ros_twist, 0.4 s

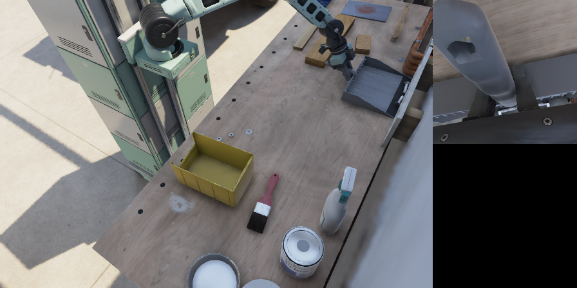R 814 301 912, 52 0 -85, 0 100 0, 22. Camera 996 -773 1824, -41 44 -80, 82 56 -11

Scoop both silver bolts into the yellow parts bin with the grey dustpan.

twist: {linear: {x: -0.060, y: 0.001, z: 0.002}, angular: {x: 0.00, y: -0.14, z: 0.00}}
gripper: {position: 0.000}
